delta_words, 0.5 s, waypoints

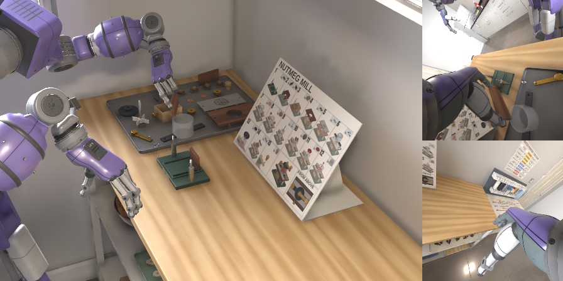R -203 808 1058, 0 100 0, 93 0 -36, 96, tips 15 -12 123, 21 106 124, 4 106 125, -13 107 122. L -121 969 1770, 41 91 -4, 10 -1 99, 55, tips 16 1 125, 15 -93 126, 6 -45 63, -11 -43 55. Base. Camera 1120, 0 54 84, 100 0 0

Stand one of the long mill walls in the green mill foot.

R right 0 L right 7 up 5 near 75 tipnear 1 cw 38 tipright 4 close 15t500486501i501513501m500500500r500500500 B500500500
